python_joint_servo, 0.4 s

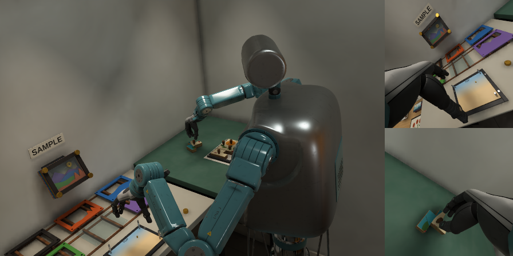R joints 72 56 -81 92 40 -67 76, 568 -378 928, 0 0 -100, 87 -50 0, 22, tips 15 28 125, 24 65 126, 6 65 125. L joints 20 49 -5 129 41 -92 31, 441 324 1008, 0 0 -100, -100 0 0, 96, tips 15 12 123, 21 -106 124, 4 -106 125. Torso joints 350. Base. Camera -232 1079 1787, 43 -79 -44, -90 -43 -11
right.servo_j([1.260, 0.980, -1.411, 1.597, 0.707, -1.177, 1.322])
right.gripper.move(0.022)
right.move_thumb(0.015, 0.028, 0.125)
right.move_index(0.024, 0.065, 0.126)
right.move_middle(0.006, 0.065, 0.125)
left.servo_j([0.341, 0.852, -0.079, 2.250, 0.723, -1.608, 0.539])
left.gripper.move(0.096)
left.move_thumb(0.015, 0.012, 0.123)
left.move_index(0.021, -0.106, 0.124)
left.move_middle(0.004, -0.106, 0.125)
torso.move(0.350)
base.move(0.000, 0.000, 0.000)

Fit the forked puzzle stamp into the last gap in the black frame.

right.servo_j([1.217, 0.960, -1.418, 1.560, 0.671, -1.133, 1.342])
right.gripper.move(0.017)
right.move_thumb(0.015, 0.032, 0.124)
right.move_index(0.024, 0.063, 0.126)
right.move_middle(0.006, 0.064, 0.125)
